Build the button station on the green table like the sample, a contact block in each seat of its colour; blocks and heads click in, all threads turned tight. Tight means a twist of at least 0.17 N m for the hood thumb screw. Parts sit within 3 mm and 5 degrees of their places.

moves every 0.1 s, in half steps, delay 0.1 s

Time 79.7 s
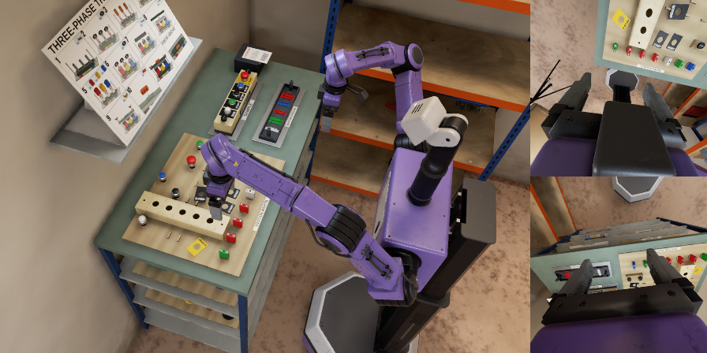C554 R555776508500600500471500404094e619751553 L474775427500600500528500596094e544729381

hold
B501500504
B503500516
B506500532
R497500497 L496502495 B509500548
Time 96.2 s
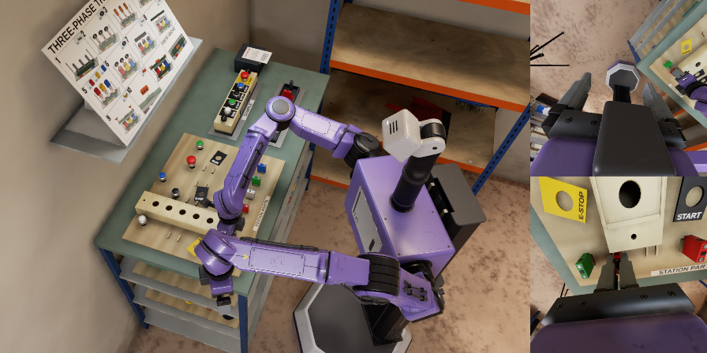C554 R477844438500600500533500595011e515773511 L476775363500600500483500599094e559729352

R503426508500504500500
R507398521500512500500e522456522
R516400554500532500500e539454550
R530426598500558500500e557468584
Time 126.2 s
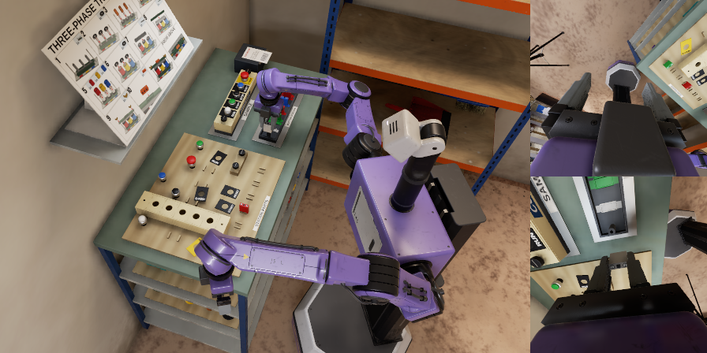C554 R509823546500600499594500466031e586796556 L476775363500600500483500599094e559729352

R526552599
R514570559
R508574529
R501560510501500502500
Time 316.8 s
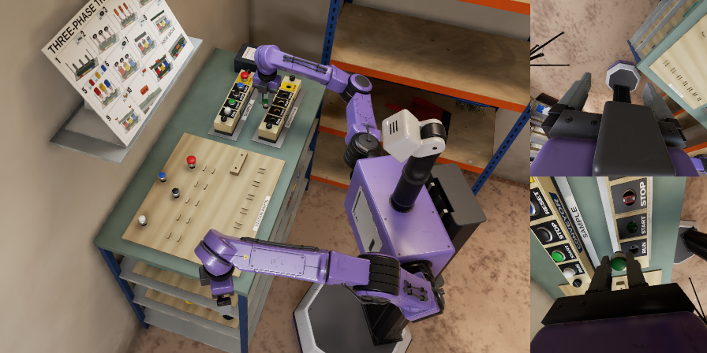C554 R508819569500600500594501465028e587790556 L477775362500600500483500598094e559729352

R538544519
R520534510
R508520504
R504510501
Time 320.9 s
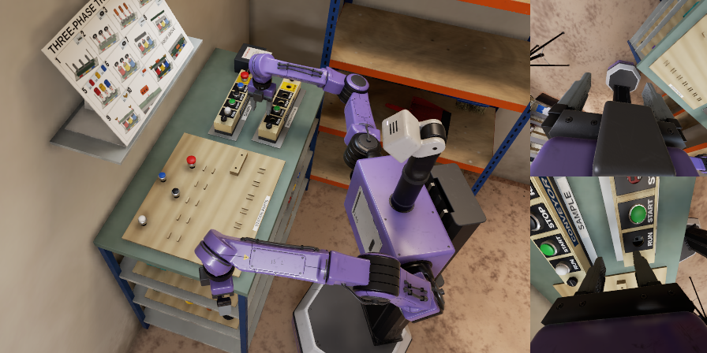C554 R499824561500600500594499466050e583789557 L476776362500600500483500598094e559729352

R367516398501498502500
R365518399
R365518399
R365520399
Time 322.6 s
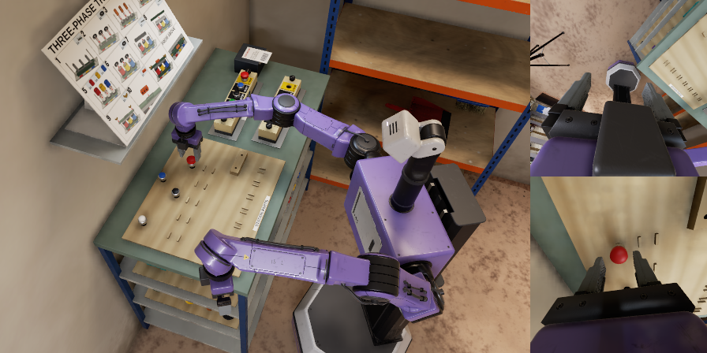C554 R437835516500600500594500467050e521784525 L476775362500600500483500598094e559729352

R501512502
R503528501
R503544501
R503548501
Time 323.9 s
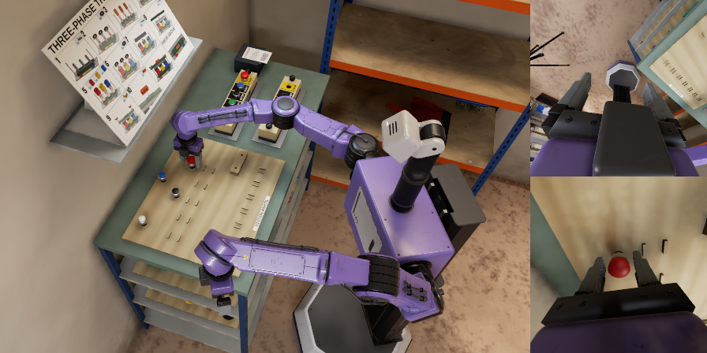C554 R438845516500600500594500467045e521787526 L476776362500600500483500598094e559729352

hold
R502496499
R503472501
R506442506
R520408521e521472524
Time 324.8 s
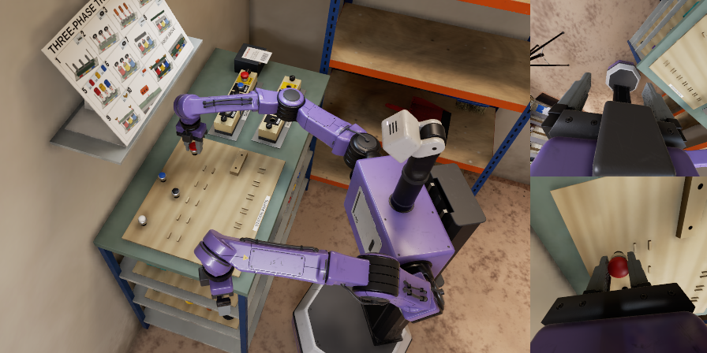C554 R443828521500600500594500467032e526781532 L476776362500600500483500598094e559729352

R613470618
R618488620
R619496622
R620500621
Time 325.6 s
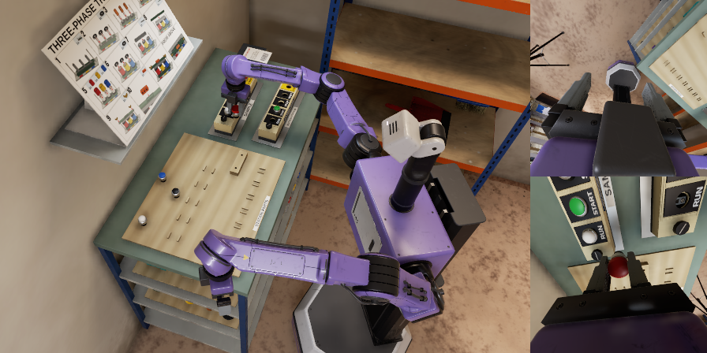C554 R481820559499600500594501466032e563786554 L476776362500600500483500598094e559729352

R619502622
R619502622
R618500620
R615502617
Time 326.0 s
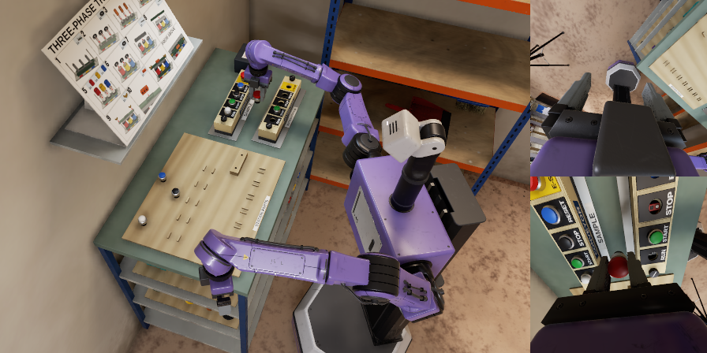C554 R500821579499600499594501466032e578790556 L476776362500600500483500598094e559729352

R611504612
R598506599
R585508587
R569510569
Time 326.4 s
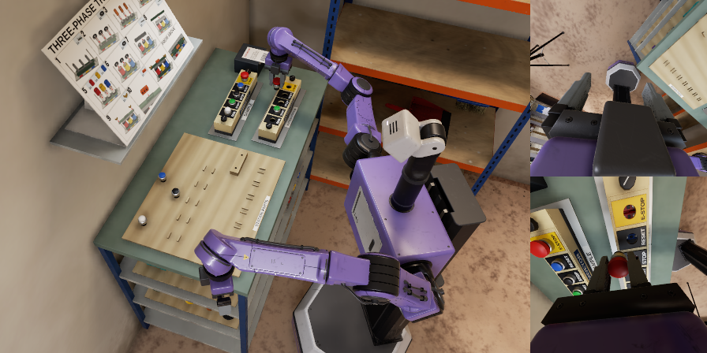C554 R519821598499600499594501465032e587793556 L477775362500600500483500598094e559729352

R553514554
R535514534
R519512519
R507508508
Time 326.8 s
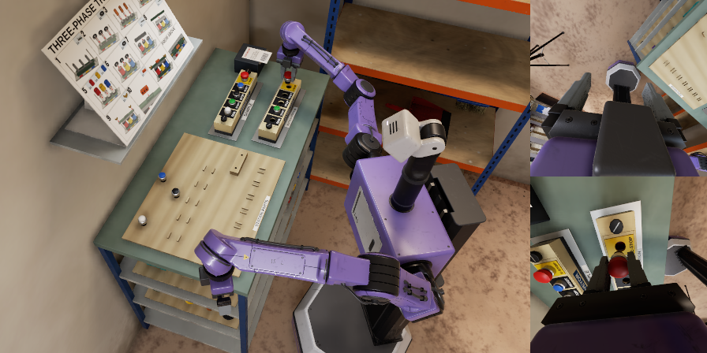C554 R529823608499600499594500466032e589795556 L477775362500600500483500598094e559729352

hold
hold
hold
hold
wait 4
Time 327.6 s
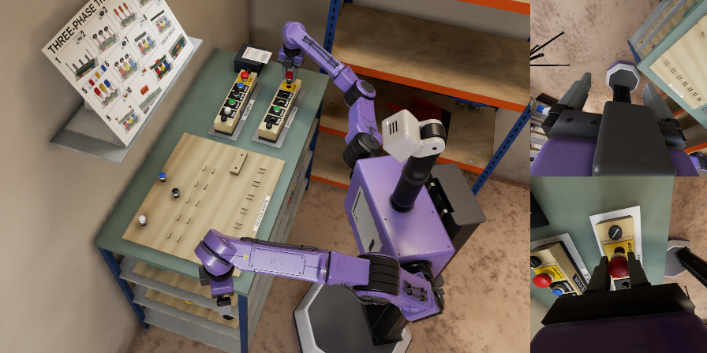C554 R530824609500600500594500466032e590795556 L476775362500600500483500598094e559729352

R501514497
R501528496
R501542497
R501544497
R500536500
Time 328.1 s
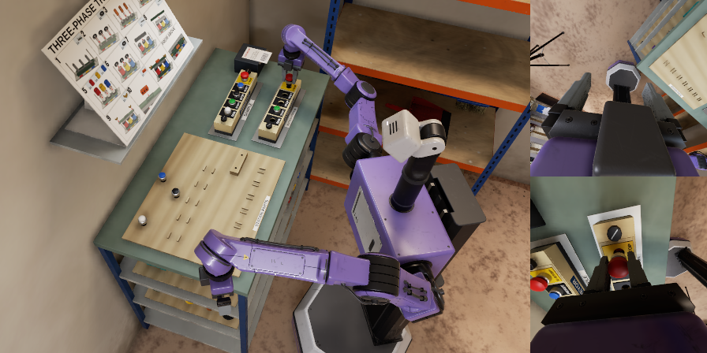C554 R530828609500600500594500465032e591796555 L476776362500600500483500598094e559729352

R500526500
R501524502
R501526504499500498500
R500532506
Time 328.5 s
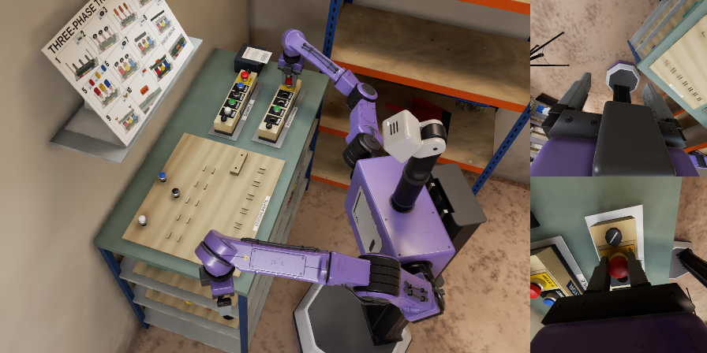C554 R530832609499600500594501466032e591798555 L477775362500600500483500598094e559729352

R501536508497502497500e495514498
R501534508
R501528508
R501516504
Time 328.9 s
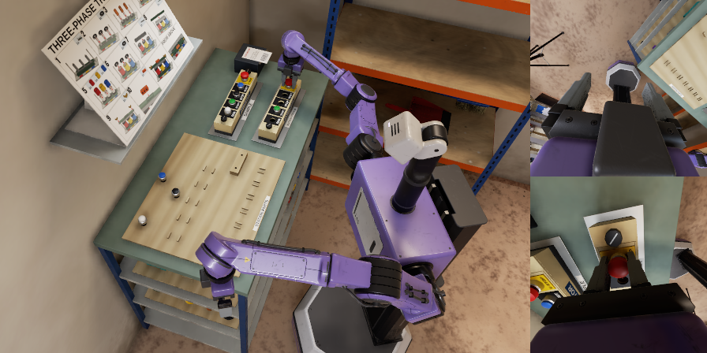C554 R530833609500600500594500466032e590799555 L477776361500600500483500598094e559729352

R500504500500500500500
R500502500
hold
hold
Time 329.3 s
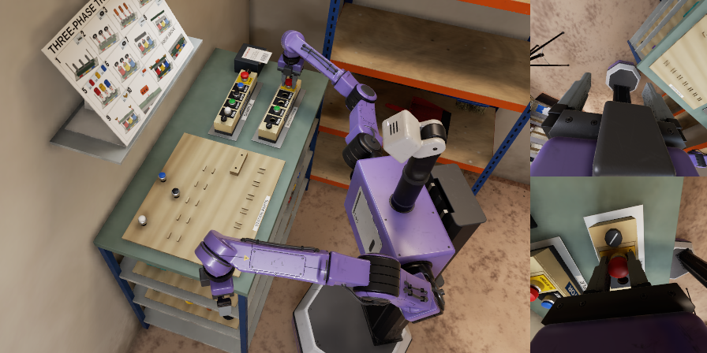C554 R530833609500600500594500466032e591799555 L477776362500600500483500598094e559729352

hold
hold
R500500500
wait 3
R500500500500500500514
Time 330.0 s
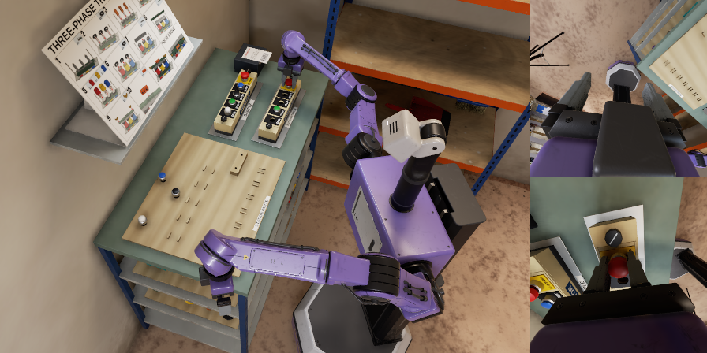C554 R530833609500600500594500466032e591799555 L476775362500600500483500598094e559729352

hold
hold
R500478500
R500452500
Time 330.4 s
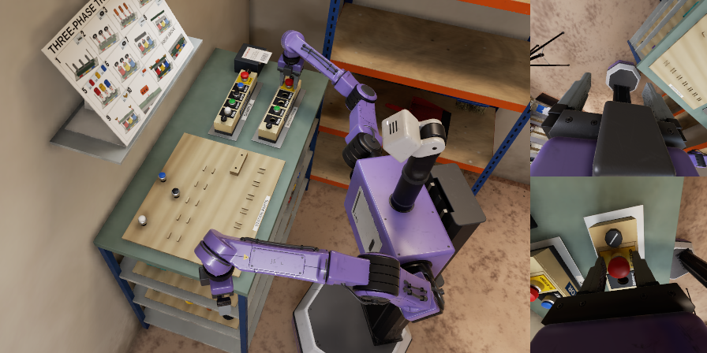C554 R530834609500600500594500466046e591799555 L476775362500600500483500598094e559729352

R500434500
R499432498
R499450498
R500472500
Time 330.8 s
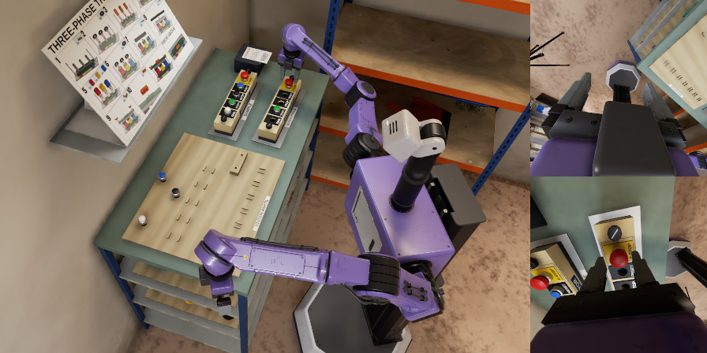C554 R530825609500600500594500466046e590796555 L476775362500600500483500598094e559729352

hold
R500498500
hold
hold
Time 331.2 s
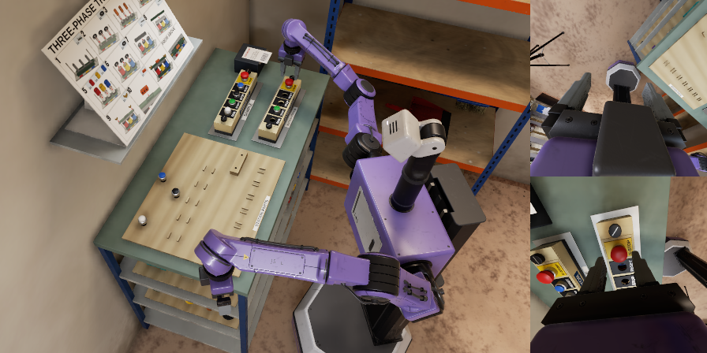C554 R530821609500600500594500466046e589794556 L476775362500600500483500598094e559729352

B501500502
B505500511
B512500526
R495500498 L497502497 B520501541
R490498495 B527501554
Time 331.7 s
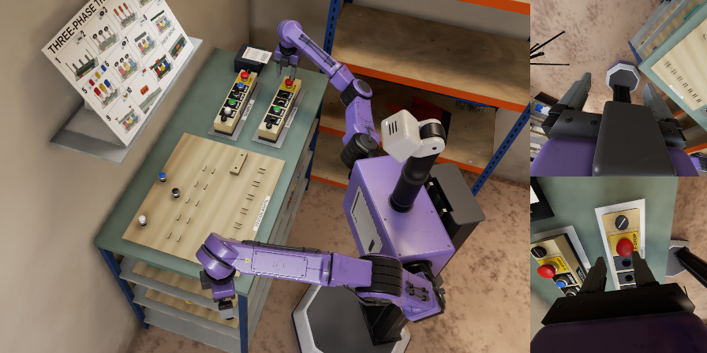C554 R523821606499600500595501469046e583794555 L477775358500600500480500598094e560729350

R489498493 L495506491 B532502564
B535502571
R499498496 L502500495 B537502574
B537502574
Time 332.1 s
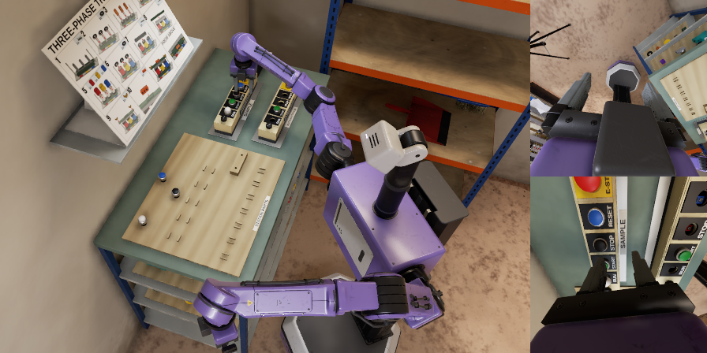C554 R478821584500600500599500486046e547794545 L479776332500600500462500593094e562729339

B535502573
B532502567
B528502556
B522501544
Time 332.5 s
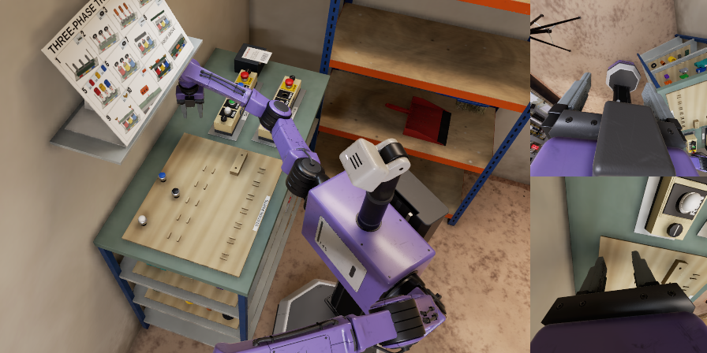C554 R434821549500600500600500507046e510794525 L487776302500600500444500583094e567729327

R506500504 B515501530
L503496508 B507501514
R507500508 L501496508 B502501499
B500501484
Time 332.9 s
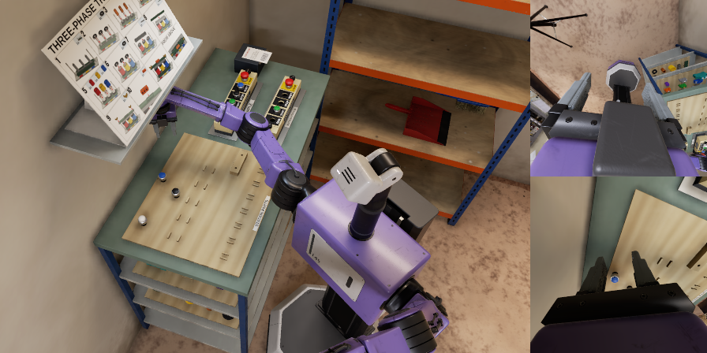C554 R416821530500600501599500517046e494794514 L493776289500600500436500577094e570729322

B500501470
R501502502 L496500501 B500501456
R501502502 B500501445
R502500506 L497500503 B500500436
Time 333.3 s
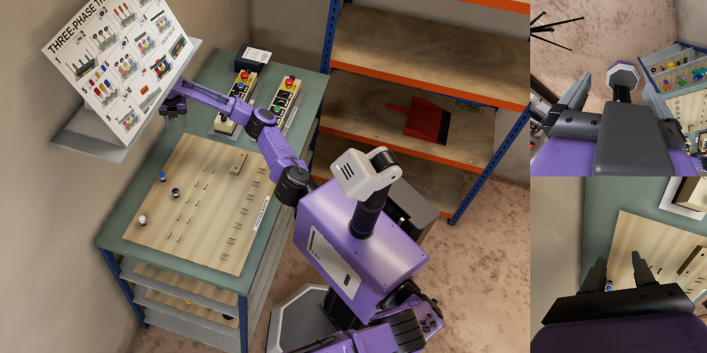C554 R427821542500600500600500509046e503794520 L484776297500600500442500582094e563729323

R504500505 B500500429
B500500424
B500500423
L500500500 B500500425
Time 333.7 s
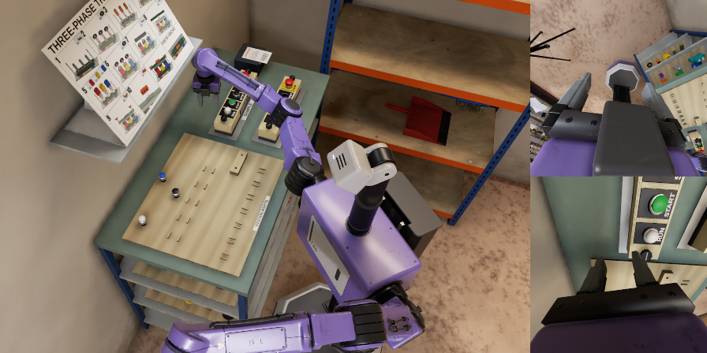C554 R457821570500600500599500489046e526794532 L462776318500600500460500592094e545729328

B500500429
B500500436
B500501445
R499498498 L501500497 B500501456
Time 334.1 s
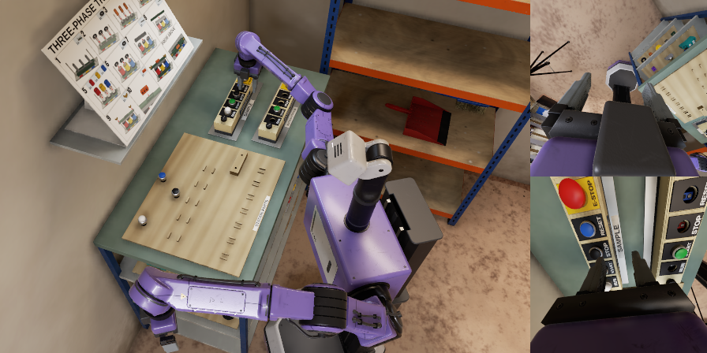C554 R493821592500600500595500469046e553794540 L445776344500600500480500598094e529729336

L501500496 B501501469
R497498497 B501501483
R494498496 L500500494
hold
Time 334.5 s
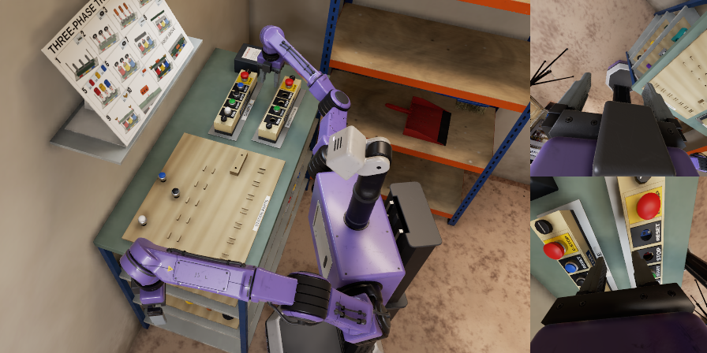C554 R511821599500600500591500459046e565794542 L440775357500600500489500599094e521729341

hold
R500500500
hold
hold
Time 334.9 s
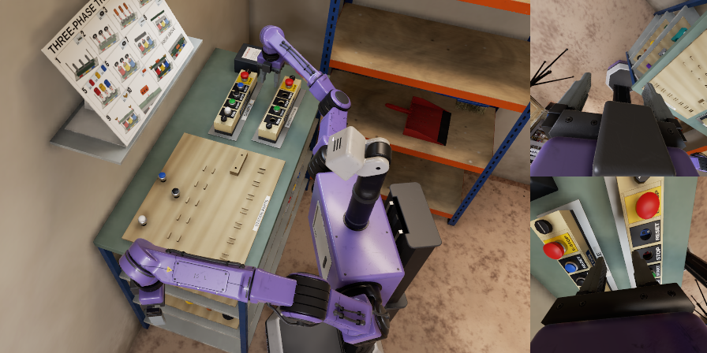C554 R510821599500600500591500459046e565794542 L439775356500600500489500599094e521729341

hold
hold
hold
hold
R488486483 B500500500
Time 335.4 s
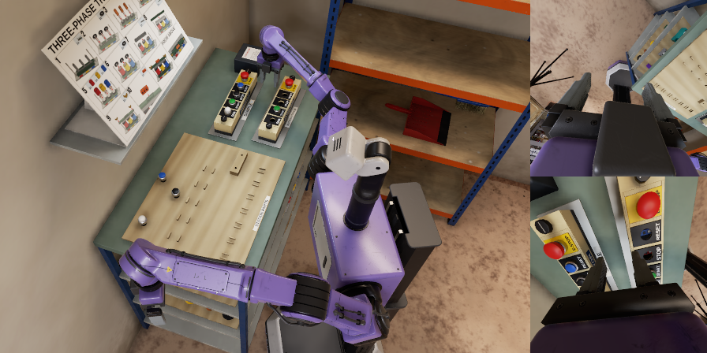C554 R510821599500600500591500459046e565794542 L439775356500600500489500599094e521729341

R474474460
R450472429500498500500
R432482401
R416496379
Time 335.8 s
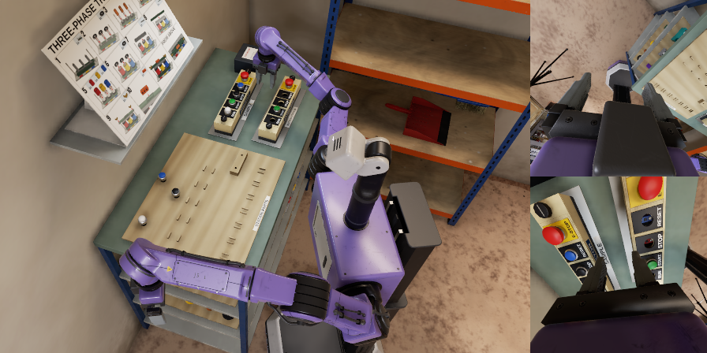C554 R505818592500600501592500460046e566792542 L440775356500600500489500599094e521729341

R407506367500498500500
R403512362
R403516360498496501500
R405516361
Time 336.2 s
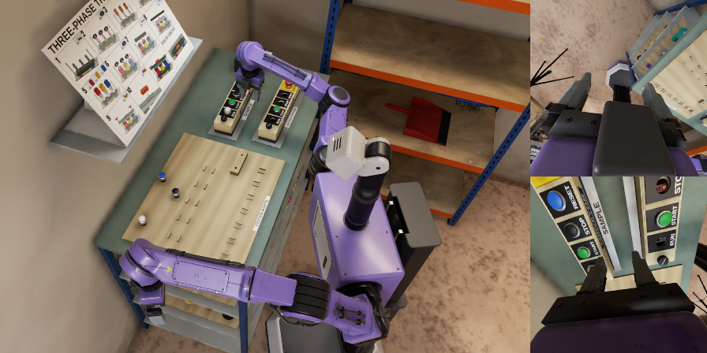C554 R489818570500600501592500461046e564790542 L439775356500600500489500599094e521729341

R403518362498496501500
R403516362
R403518360
R403516360498498501500
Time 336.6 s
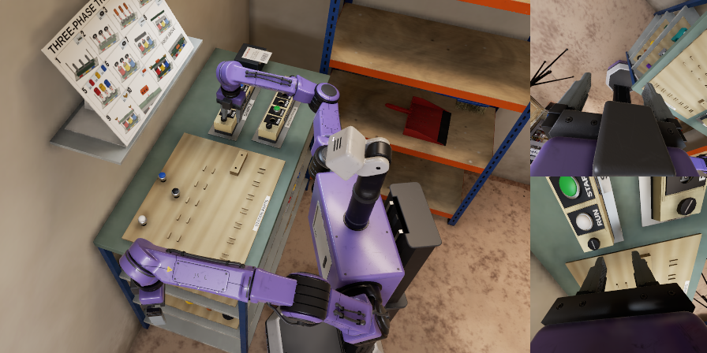C554 R473821547500600501593500462046e555788543 L440775356500600500489500599094e521729341

R403516360498496501500
R403516360
R403516362
R403516362498498501500
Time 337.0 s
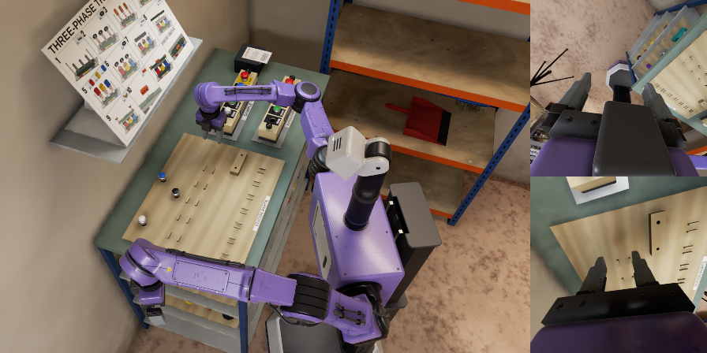C554 R456824524500600500593500464046e539786542 L439775356500600500489500599094e522729341

R403516362
R403520362501496502500
R404526364
R412536374e392504427
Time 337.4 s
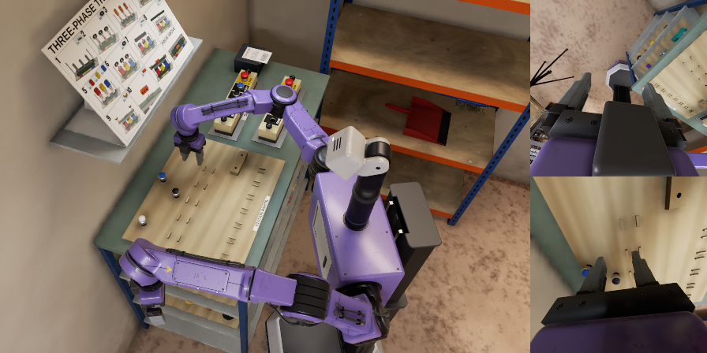C554 R440827502501600500594499466046e519783535 L439775356500600500489500599094e522729341

R422548392499498503500
R445556422
R465556453
R482540479
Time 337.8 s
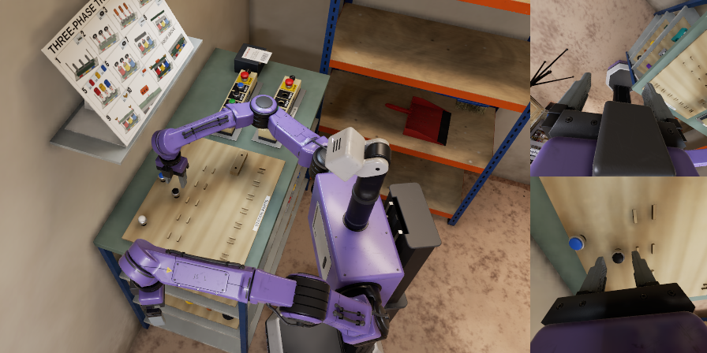C554 R428835484501600500594499467046e502785524 L439776356500600500489500599094e521729341

hold
hold
hold
hold
hold
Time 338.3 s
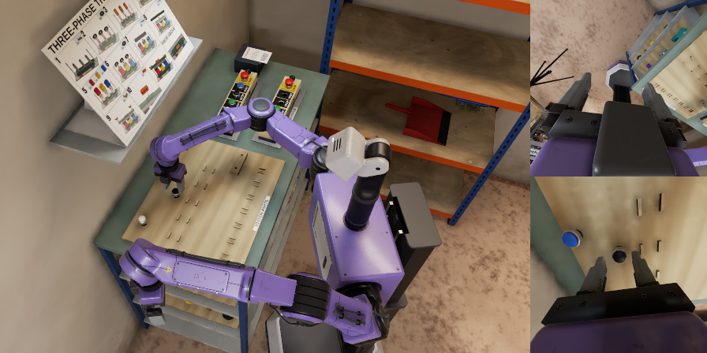C554 R426839483500600500594500467046e500786522 L439775356500600500489500599094e521729341

hold
R502516499
R504530499
R504536499
R502530499
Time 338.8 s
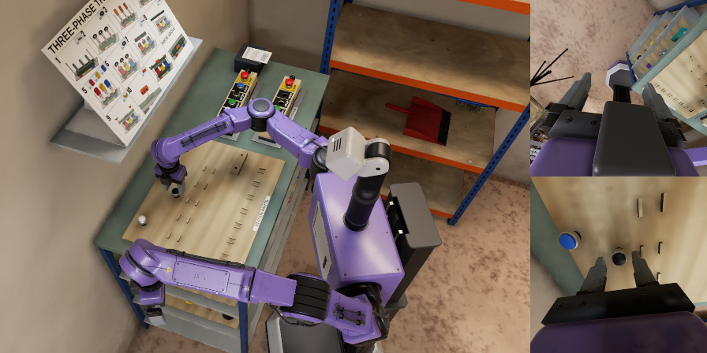C554 R426842483500600500594500467046e500787522 L440775356500600500489500599094e521729341

hold
hold
hold
hold
R500500500500500500472
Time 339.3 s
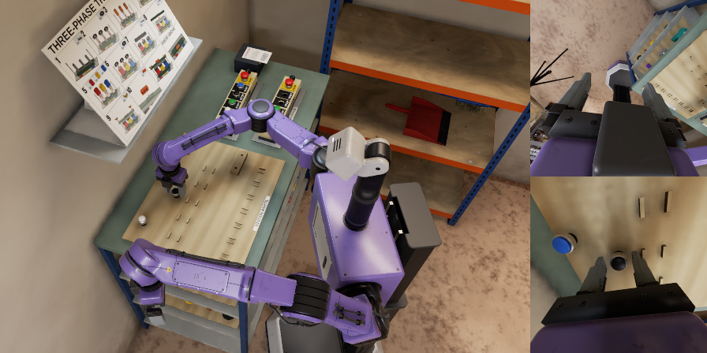C554 R426845483500600500594500467046e501788522 L439775356500600500489500599094e521729341

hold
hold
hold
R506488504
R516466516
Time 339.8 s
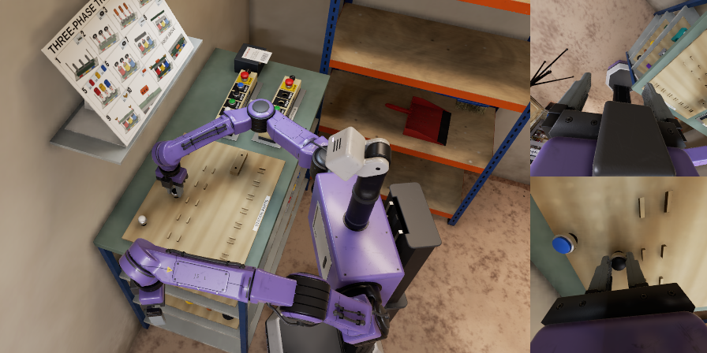C554 R426845483500600500594500467028e501788522 L439775356500600500489500599094e521729341

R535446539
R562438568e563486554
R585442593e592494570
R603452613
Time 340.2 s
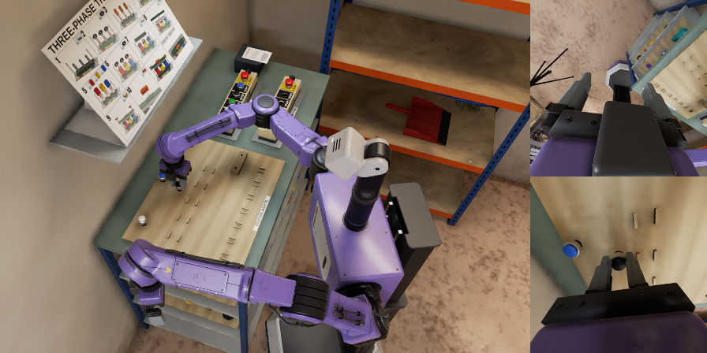C554 R431838488499600500594501467028e506786527 L439776356500600500489500599094e521729341

R610462623
R614468628
R616470627
R616472627
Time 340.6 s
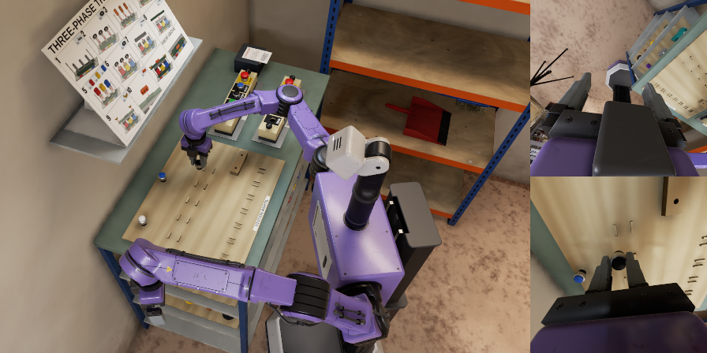C554 R449831507499600500594501467028e527785539 L439775356500600500489500599094e521729341

R616474627
R616474627
R616474627501502497500
R617472629
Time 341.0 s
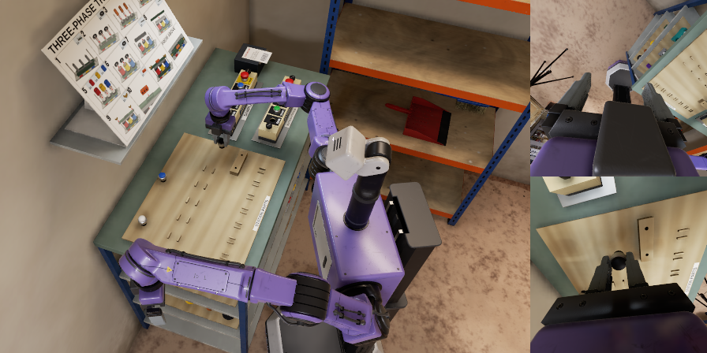C554 R468826528499600500594501467028e550787543 L439775356500600500489500599094e521729340

R617472629
R617472629
R617474629
R617474629
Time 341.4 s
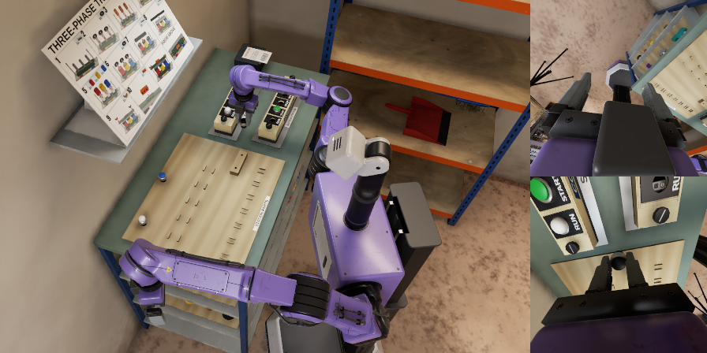C554 R488822549499600500594501466028e568790541 L439775356500600500489500599094e521729340

R616478627
R613486624e554498479
R604500612e541500484 Le500502500
R591518598
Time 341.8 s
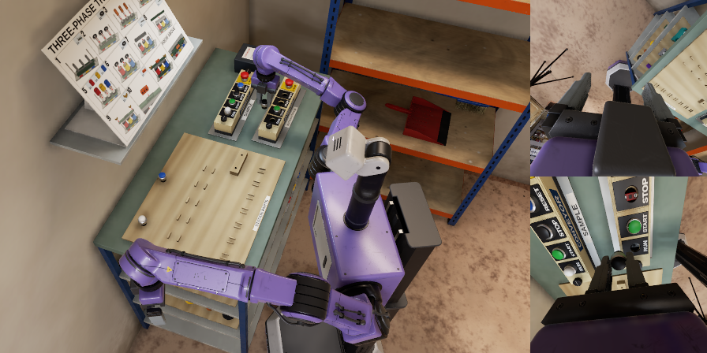C554 R507818570499600500594500466028e579792538 L439775356500600500489500599094e521729340

R569534576
R546544552
R525546529
R513536514
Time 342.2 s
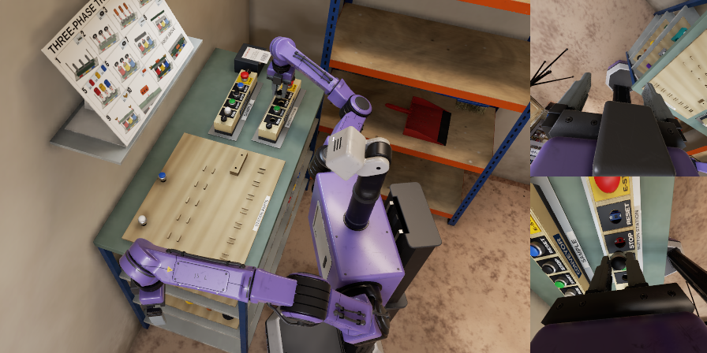C554 R520822584500600500594500466028e583795536 L440775356500600500489500599094e521729340

R506522506
R503510501
hold
hold
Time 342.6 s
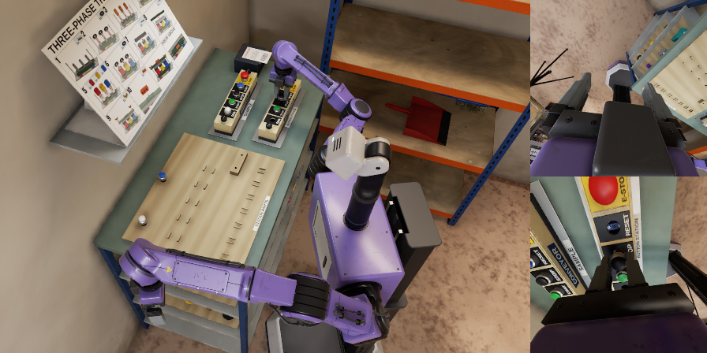C554 R522827586500600500594500466028e583798535 L439775356500600500489500599094e521729340

hold
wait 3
R499516498
R499532498
R499536498
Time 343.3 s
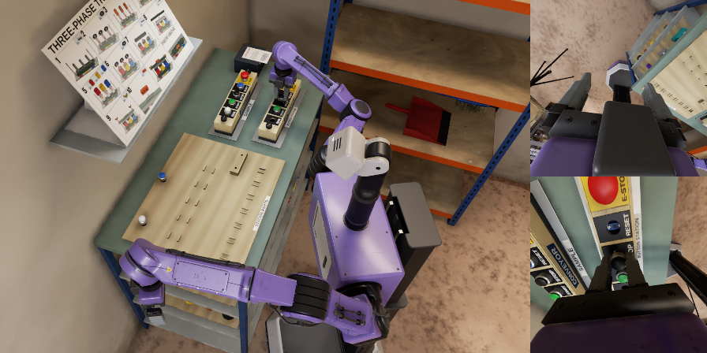C554 R522829585500600500594500466028e583799535 L439775356500600500489500599094e521729341

R500530500
R501528502
R501528504497500499500
R500534506
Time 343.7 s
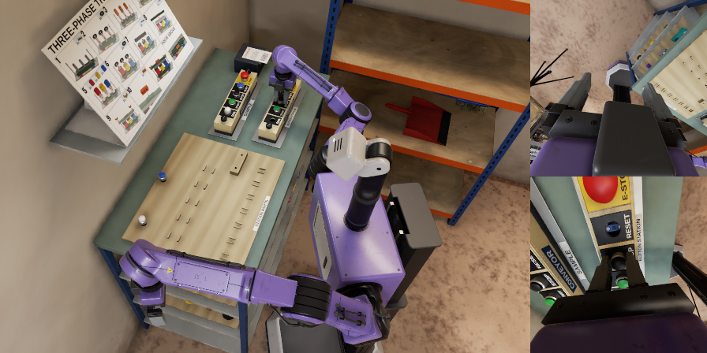C554 R522832585500600501594501466028e584801534 L440775356500600500489500599094e521729341

R500538506495500498500
R500538506
R500528506
R499516504
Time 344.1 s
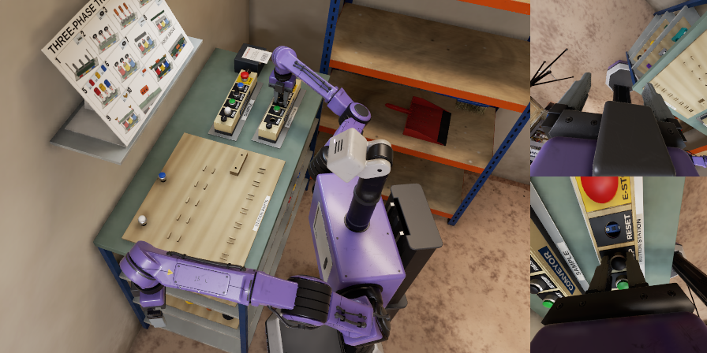C554 R522833585500600500594500466028e583802534 L440776355500600500489500599094e521729340

R500504500500500500500e503508497
R500502500e505506496
hold
hold
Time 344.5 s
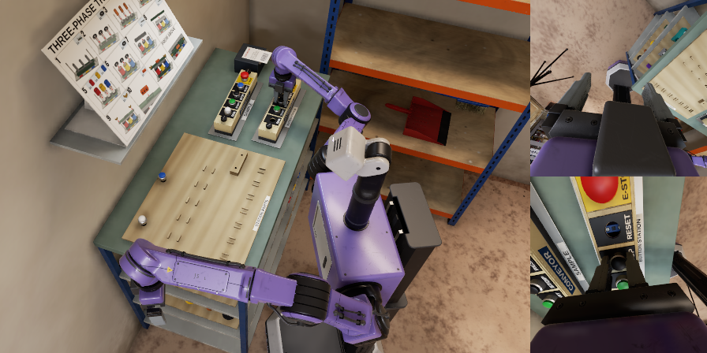C554 R522833585500600500594500466028e583802534 L440775356500600500489500599094e521729340

hold
R500502500500500500518
hold
hold
